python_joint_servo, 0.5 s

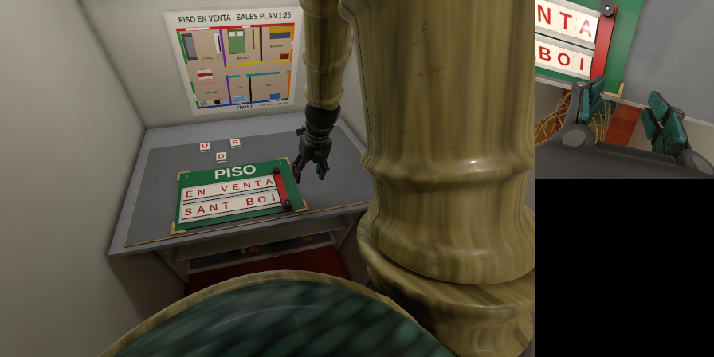R joints 153 -5 -23 135 38 -26 140, 496 -358 145, 0 1 -100, -24 -97 -1, 70. Torso joints 634. Head -25 48. Camera 122 -33 651, 61 -28 -74, -42 -91 0
arm.servo_j([2.663, -0.094, -0.409, 2.365, 0.661, -0.450, 2.440])
arm.gripper.move(0.070)
torso.move(0.634)
head.move(-0.436, 0.839)

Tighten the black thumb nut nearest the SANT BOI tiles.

arm.servo_j([2.657, -0.068, -0.503, 2.307, 0.612, -0.511, 2.403])
